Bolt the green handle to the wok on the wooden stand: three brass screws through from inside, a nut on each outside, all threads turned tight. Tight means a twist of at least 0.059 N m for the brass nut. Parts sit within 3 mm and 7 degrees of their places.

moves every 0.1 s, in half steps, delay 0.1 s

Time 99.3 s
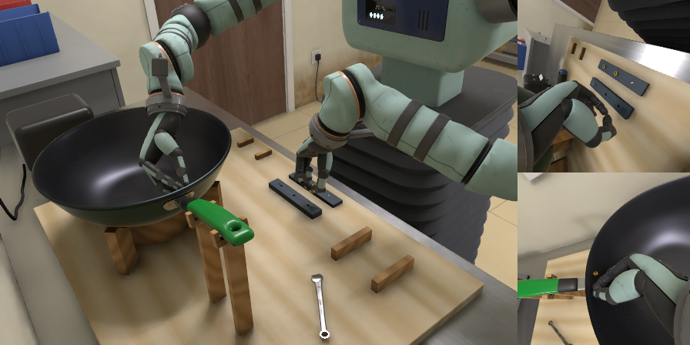C534 R465594387557546433422557473000t512535604i518542605m503544605e461568498 L513619409481589459547472416000t515471590i516455592m505463557e589590369

L489492491470508523500
L489490491470508523500
L490492490471506521500
L492492491471506521500
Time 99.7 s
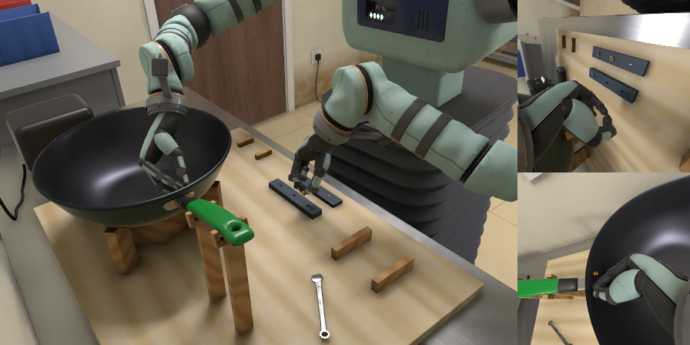C534 R465594387557546433422557473000t512535604i518542605m503544605e461568498 L510617407465574443548462421000t515471590i516455592m505463557e590592370

L490492493471506521500
L489492491471508521500
L489494491471508521500
L490494490471506521500
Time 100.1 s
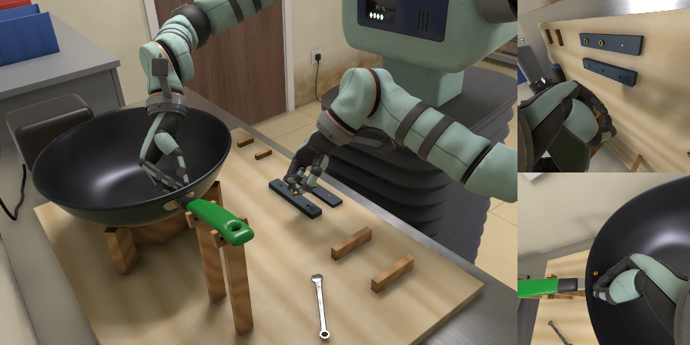C534 R465594387557546433422557473000t512535604i518542605m503544605e461568498 L507615404453556432550454427000t515471590i516455592m505463557e591594371

L489494489471506521500
L489494489471508521500
L489494489470510520500
L489496489473510519500
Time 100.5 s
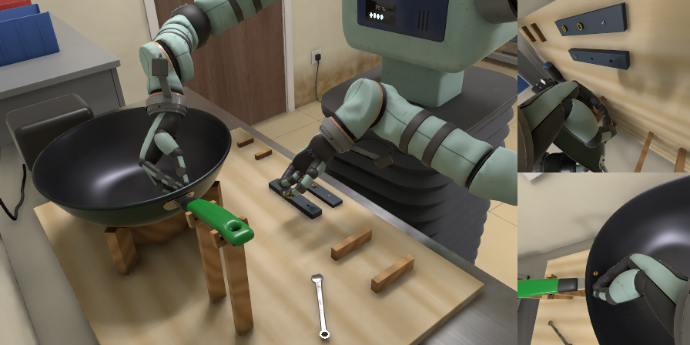C534 R465594387557546432422557473000t512535604i518542605m503544605e461568498 L504614402442532425554447435000t515471590i516455592m505463557e593594371

L493496492483506512500
L500498497495502504500
hold
hold
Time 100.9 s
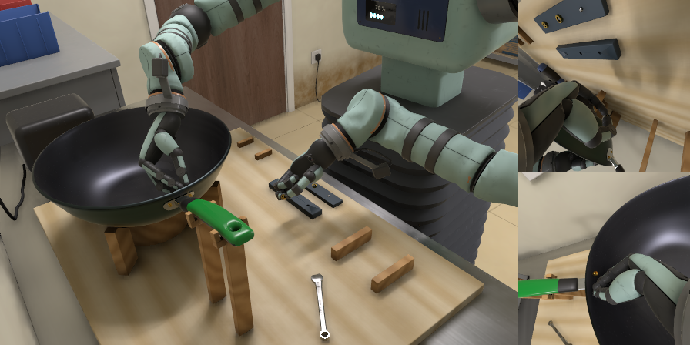C534 R465594387557546433422557473000t512535604i518542605m503544605e461568498 L502613400437520425556444439000t515471590i516455592m505463557e594593370

L495496494488506509500
L488494486476512515500
L487494485472516517500
L485494483474518518500
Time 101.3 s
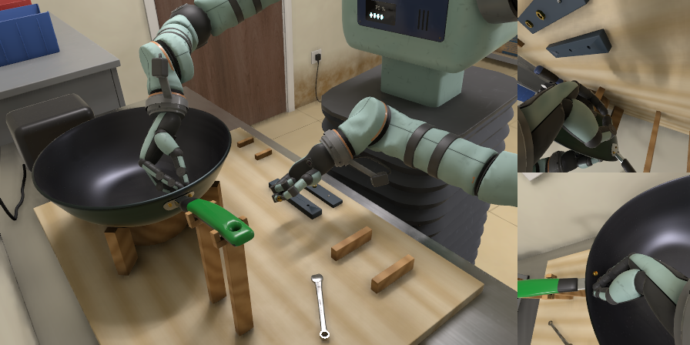C534 R465594387557546432422557473000t512535604i518542605m503544605e461568498 L500612399432506427556441442000t515471590i516455592m505463557e595592369

L486492482474518518500
L487490480472518517500
L487490480473520515500
L487490480475522513500
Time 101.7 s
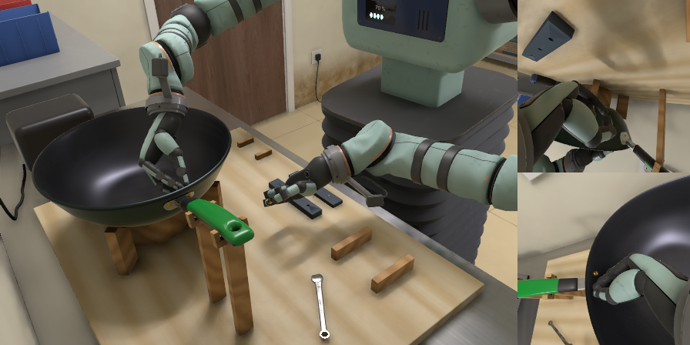C534 R465594387557546432422557473000t512535604i518542605m503544605e461568498 L496610395423483439556437447000t515471590i516455592m505463557e596587365

L488488483474522511500
L489488481474522511500
L489486481473522509500
L489486481473522509500
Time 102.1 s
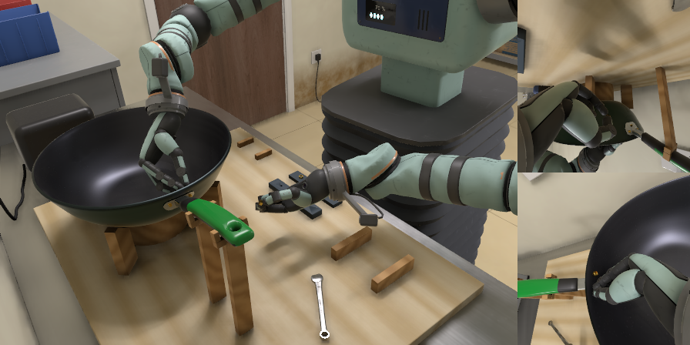C534 R465594387557546432422557473000t512535604i518542605m503544605e461568498 L492608391416465458553431451000t515471590i516455592m505463557e597581361

L487484480471522508500
L486486482472520507500
L486486482471518505500
L483486482470518507500e486474492
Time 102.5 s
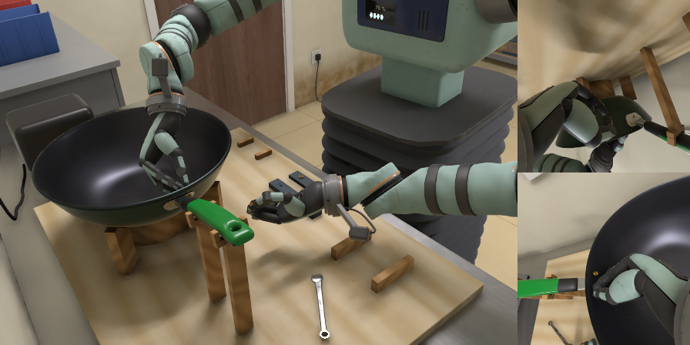C534 R465594387557546433422557473000t512535604i518542605m503544605e461568498 L489604387414453483550423460000t515471590i516455592m505463557e596574357

L481488483468516508500
L478490483467514507500
L473492482467512507500
L471494483467510510500
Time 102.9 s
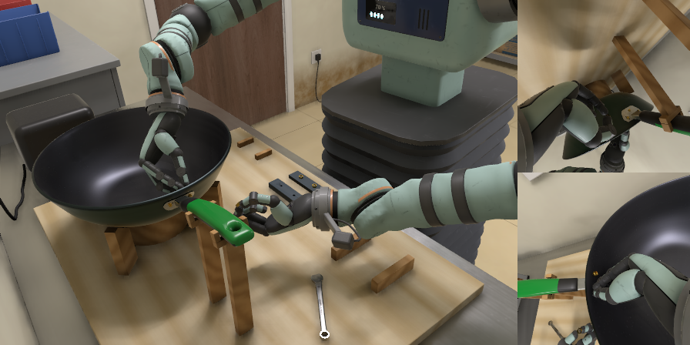C534 R465594387557546432422557473000t512535604i518542605m503544605e461568498 L484603384415447503550418473000t515471590i516455592m505463557e593571356

L471494485467508513500
L470494487467508513500
L469496488469510511500
L470494493471508511500
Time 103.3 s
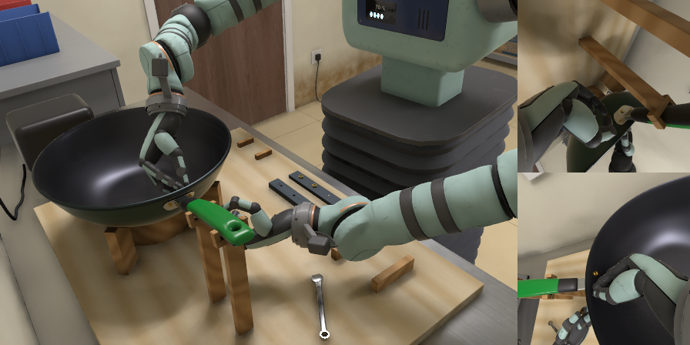C534 R465594387557546432422557474000t512535604i518542605m503544605e461568498 L477602381422442523557418489000t515471590i516455592m505463557e586569357

L476494502480506510500
L482492507488504506500
L488490509
L494490508
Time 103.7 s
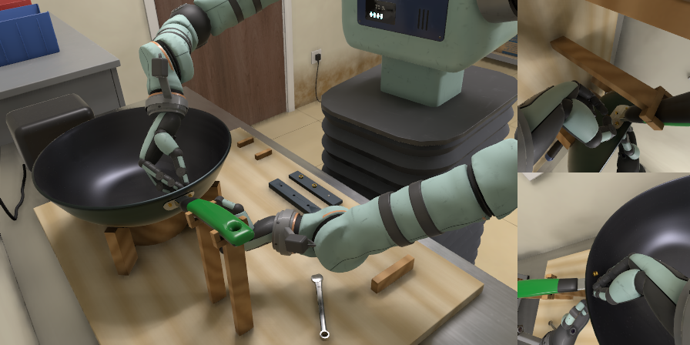C534 R465594387557546433422557473000t512535604i518542605m503544605e461568498 L472601382426442535561421498000t515471590i516455592m505463557e580568359

hold
hold
hold
hold
L499490502
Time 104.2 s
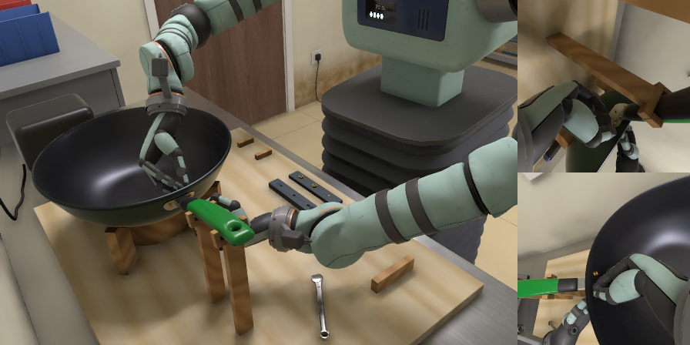C534 R465594387557546433422557473000t512535604i518542605m503544605e461568498 L471601383426442535561421498000t515471590i516455592m505463557e579568359

L496482502499500502500
L496482502
L495488504
R503498500505504494500 L498492503
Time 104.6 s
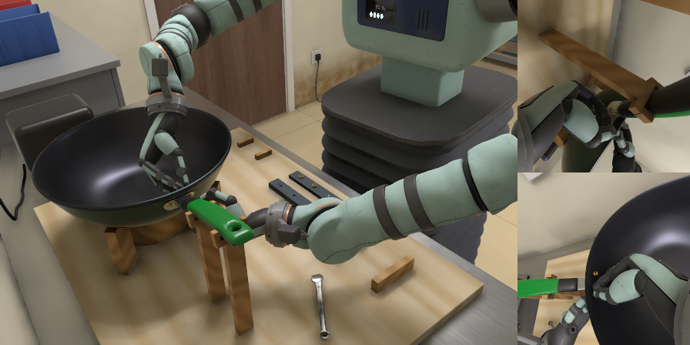C534 R465594387557546433422557473000t512535604i518542605m503544605e461568498 L470598383427442535562421498000t515471590i516455592m505463557e578567359

R503498500511508489500 L500494503
R504498498514510485500
R504498498514512485500 L500496503
R504496498514510485500 L500496503
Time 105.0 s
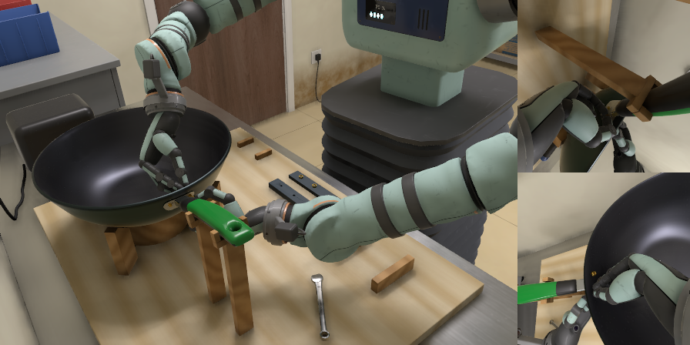C534 R465595387557547433427566483000t512536604i518542605m503543605e461566496 L469598383427442535562421498000t515471590i516455592m505463557e578567359

R503498500512510484500 L500496503
R503498500512512484500 Lt500498499
R503498500514512485500 L500496503
R503496500514510485500
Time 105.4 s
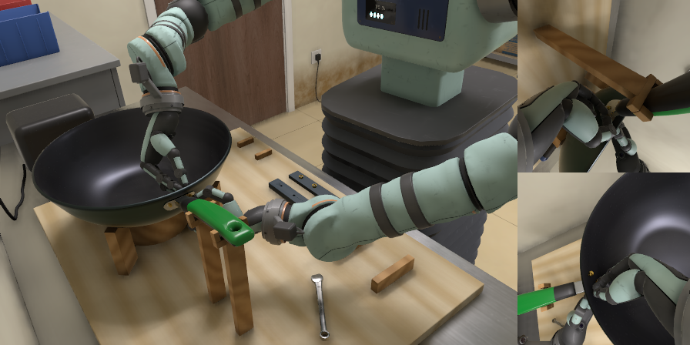C534 R465595387557546432434575496000t512536604i518542605m503543605e460563493 L469598384427442535562421498000t515471590i516455592m505463557e578567360

R503496500514510485500 L502496504499500502500
R503498500514510485500 L500496503492494507500
R503498500512510484500 L502496501486490515500
R503498500512510484500 L502496501485488519500
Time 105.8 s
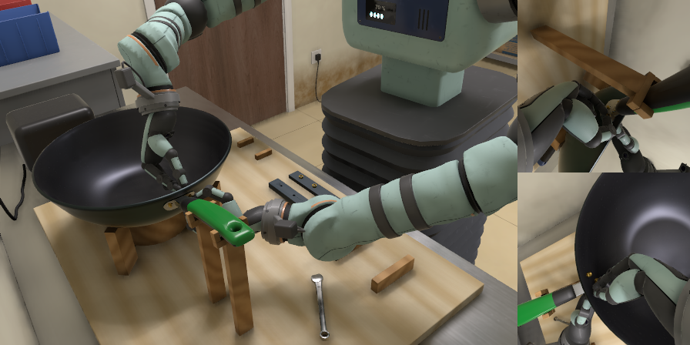C534 R465595387557547433444582509000t512536604i518542605m503543605e461560489 L468598384428440535564424503000t515471590i516455591m505463557e578568360

R503498500513510487500 L502496501487488517500
R503498500508506493500 L503498500491492511500
L506498499
L507500498
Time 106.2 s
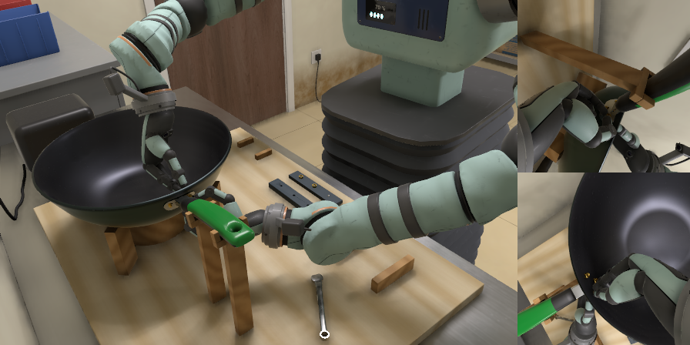C534 R465595387557547433451586518000t512536604i518542605m503543605e461558487 L469598384432436535572431514000t515471590i516455592m505463557e579574363

L505500496
Li500502499
L503498500t500499500
Lt500499501i500501501m500500505
Lt500496501i500501501
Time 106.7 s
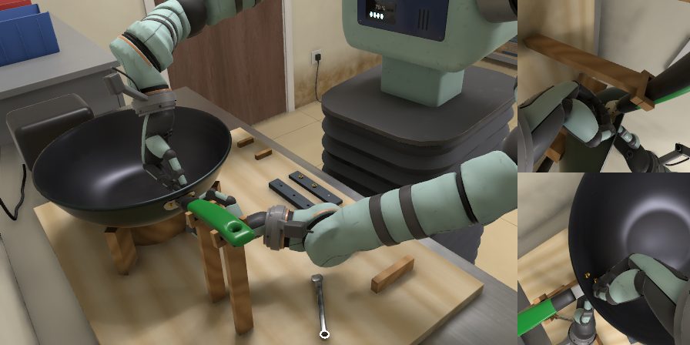C534 R465595387557547433451585518000t512536604i518542605m503543605e461558487 L469598383432436535571431514000t515469589i516457591m505463557e579574363

Lt500502501i499494501m500500502
Lt500506500i499490500m500500502
hold
Li499494500
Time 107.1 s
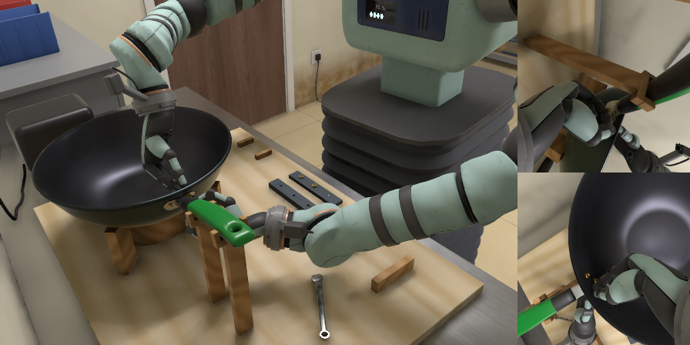C534 R465595387557547433451585518000t512536604i518542605m503543605e461558487 L469598383432436535571431514000t515470590i515452592m505463561e579574363

hold
hold
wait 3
L502492501
L502490501501500498500
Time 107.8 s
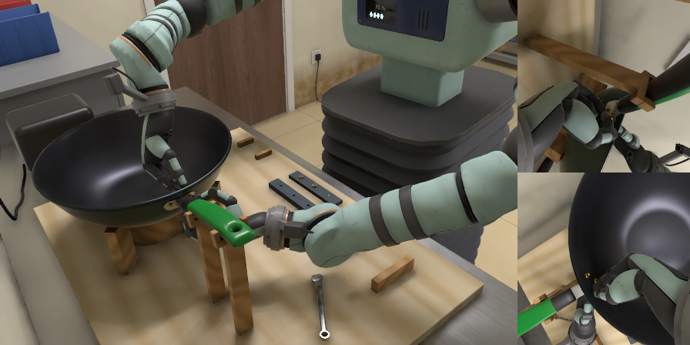C534 R465595387557547433451585518000t512536604i518542605m503543605e461558487 L469598383432436535571431514007t515474590i515446592m505464562e579574362

L502492501510504490500
L503494502518508483500
L503496502520508480500
L504498501521508479500
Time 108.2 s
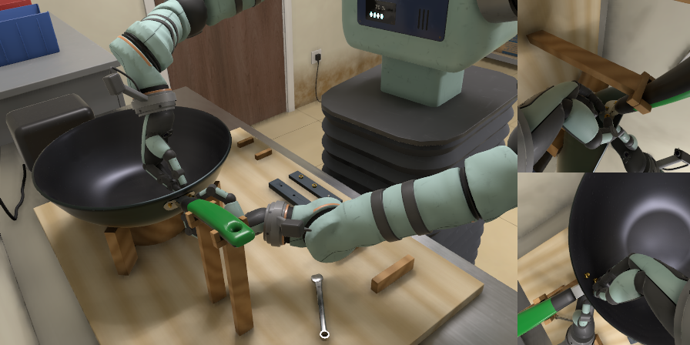C534 R465595387557547433451585518000t512536604i518542605m503543605e461558487 L469597383427439532565424504007t515474590i515446592m505464562e579570360

L503496500521508479500
L502494501521508479500
L503494502521508479500
L503496502521508479500
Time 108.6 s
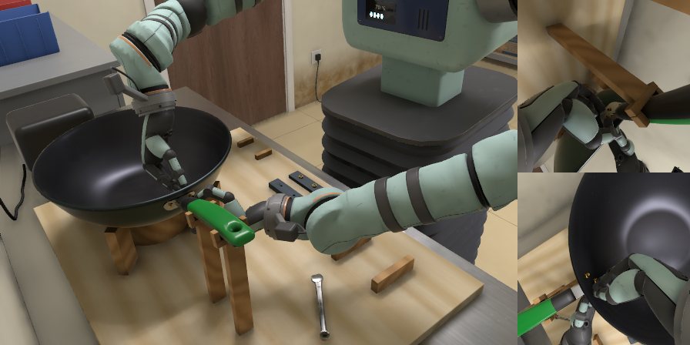C534 R465595387557547433451585518000t512536604i518542605m503543605e461558487 L469598383421446528554416489007t515474590i515446592m505464562e579565358

L502496501521508479500
L502494501519508479500
L503494502511506489500
hold
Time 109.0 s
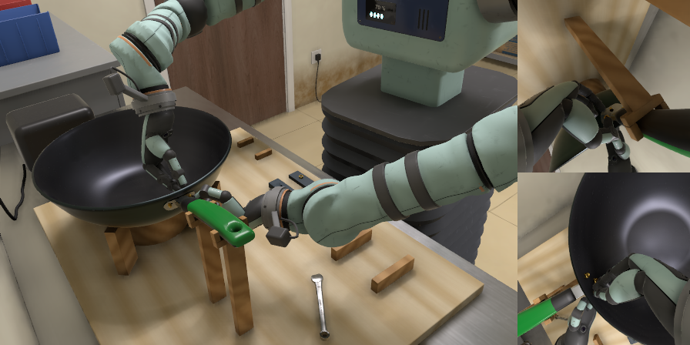C534 R465595387557547433451585518000t512536604i518542605m503543605e461558487 L469598383414455524538412473007t515474590i515446592m505464562e577556357

hold
hold
R504498498 L500496503
L498494503
hold
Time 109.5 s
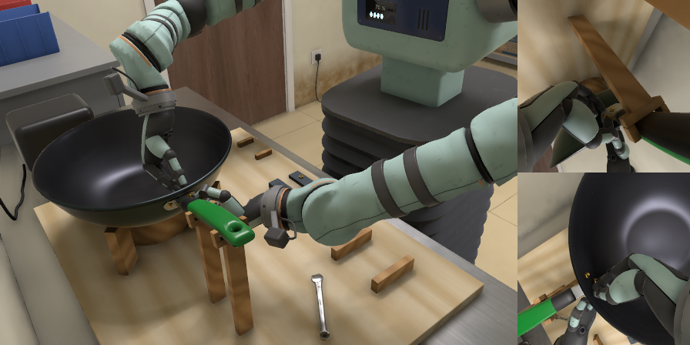C534 R465595387557547433451585518000t512536604i518542605m503543605e461558486 L469598383414456525537412471007t515474590i515446592m505464562e576555357

hold
hold
R506498499 L503498502t500495500i501505500
L503500502
Li501505500
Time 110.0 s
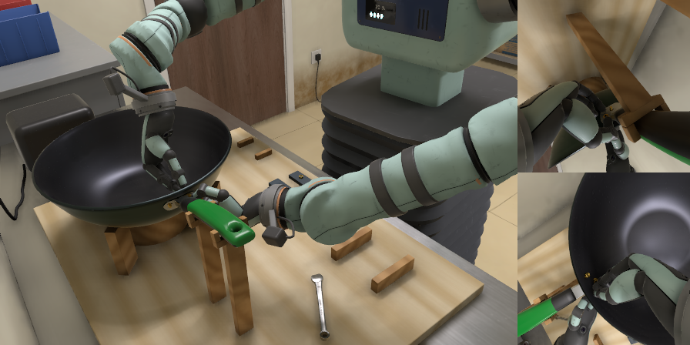C534 R465595387557547433451585518000t512536604i518542605m503543605e461558486 L468597383414456525537412471004t515472590i515448592m505464562e576555357

Lt500502500i500505500
L502496501i500505500
Li500505500
Lt500499500i500501499
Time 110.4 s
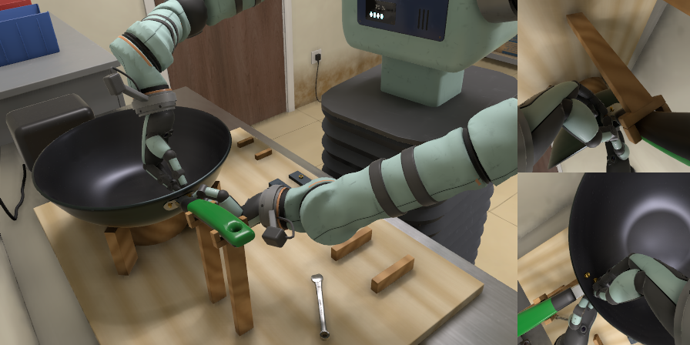C534 R465595387557547433451585518000t512536604i518542605m503543605e461558486 L468598383414456525537412471002t515473590i516455592m505464562e576555357

L502498501496498505500t500495499i501503498m500500499
L502498501476492525500t501492497i502506496m500500497
L502498501454484548500t501492496i502507496e515582517
L501500498442478556500t501491496i501508495m500500497
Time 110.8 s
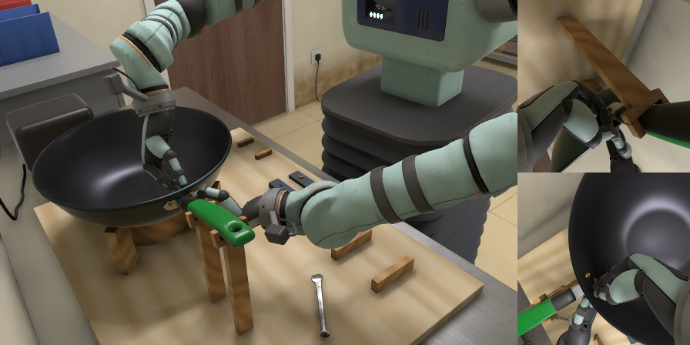C534 R465595387557547433451585518000t512536604i518542605m503543605e461558486 L468597383419448527549414484000t515471590i517455592m505464561e577560357

L501500498439474557500m500500497
R504498498 L501498498439474554500t501491496i499509495
L500498500442474549500m500500497
L502500501464482530500t501491496
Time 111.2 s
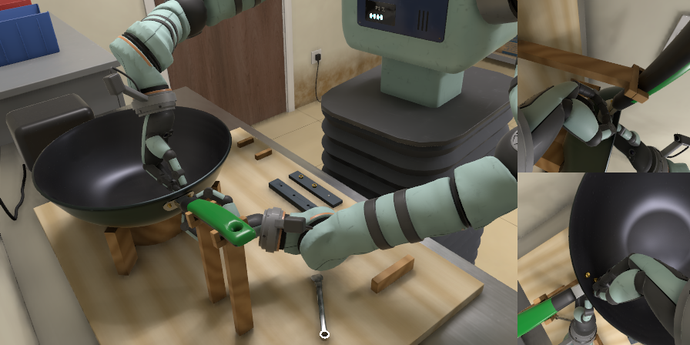C534 R465595387557547433451585518000t511536604i518542605m503543605e461559486 L468597383438434542578445529000t515469590i517460589m505463557e578577364

Lt500490496i501506497m500500497
L502498501498498503500t500490496
Lm500500498
L502498501i501507496m500499498
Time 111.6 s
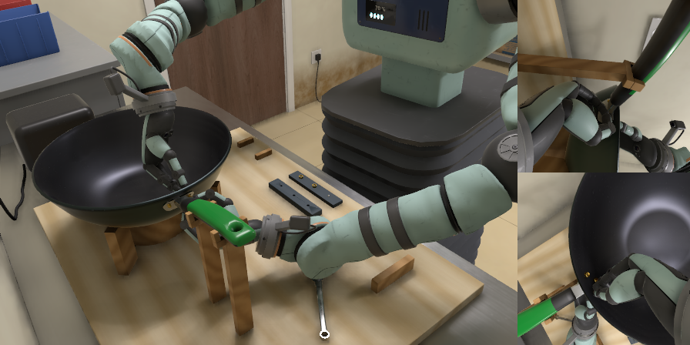C534 R465595387557547433451585518000t512536604i518542605m503543605e461559486 L469597383441433546581456539000t516468590i517460590m505463554e576582368

Lt500490495
R502498501
L502496501i501507495
Lt501490495
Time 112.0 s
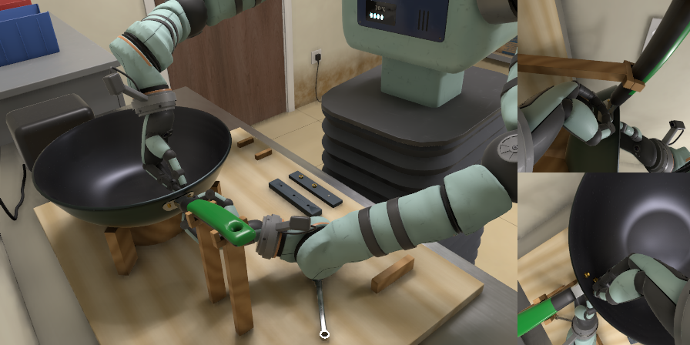C534 R465595387557547433451585518000t512536604i518542605m503543605e461559486 L469597383441433546581456539000t515467590i517460591m505462553e576582368

hold
hold
Lt501491496i501506496m500500501
L500496503t500497498i500499499m500501504
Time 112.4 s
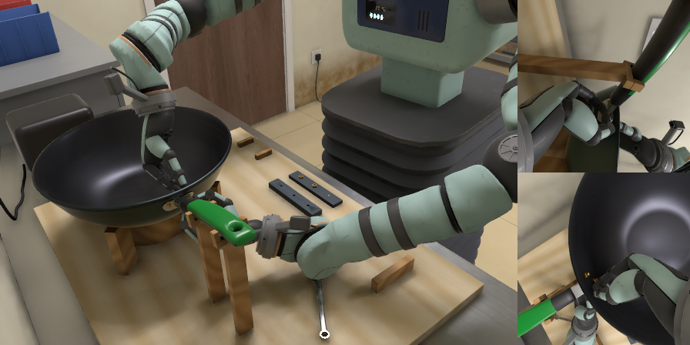C534 R465595387557547433451585518000t512536604i518542605m503543605e461559487 L469597383441433546581456539000t515467590i517460591m505462553e576582368

Lt500504500i499491501m500501507
L500496503505502496500t500507500i498488501m500500506
L502496504527512478500m500500505
L505496504550522460500i499492501m500500504
